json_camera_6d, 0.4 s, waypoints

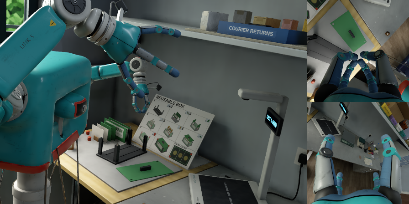R 8 -80 713, 75 40 52, 41 32 -85, 126, tips 0 -73 123, 72 0 123, 0 72 123, -72 0 123. L -56 44 1574, 5 100 -8, 73 -9 -68, 12, tips 0 16 120, 9 0 119, 0 -9 119, -9 0 119. Base. Camera 730, 12 -96 -26
{"right": {"position": [0.008, -0.080, 0.713], "rotation": [0.513, -0.855, -0.077, 0.414, 0.325, -0.850], "gripper": 0.126, "thumb": [0.000, -0.073, 0.123], "index": [0.072, 0.000, 0.123], "middle": [0.000, 0.072, 0.123], "ring": [-0.072, 0.000, 0.123]}, "left": {"position": [-0.056, 0.044, 1.574], "rotation": [0.681, 0.022, 0.732, 0.731, -0.092, -0.676], "gripper": 0.012, "thumb": [0.000, 0.016, 0.120], "index": [0.009, 0.000, 0.119], "middle": [0.000, -0.009, 0.119], "ring": [-0.009, 0.000, 0.119]}, "base": [0.000, 0.000, 0.000]}

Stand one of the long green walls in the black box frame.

{"right": {"position": [0.009, -0.080, 0.713], "rotation": [0.512, -0.855, -0.077, 0.414, 0.324, -0.851], "gripper": 0.126, "thumb": [0.000, -0.073, 0.123], "index": [0.072, 0.000, 0.123], "middle": [0.000, 0.072, 0.123], "ring": [-0.072, 0.000, 0.123]}, "left": {"position": [-0.107, 0.046, 1.719], "rotation": [0.451, -0.043, 0.891, 0.892, 0.047, -0.449], "gripper": 0.023, "thumb": [0.000, 0.018, 0.123], "index": [0.018, 0.000, 0.123], "middle": [0.000, -0.018, 0.123], "ring": [-0.018, 0.000, 0.123]}, "base": [0.000, 0.000, 0.000]}
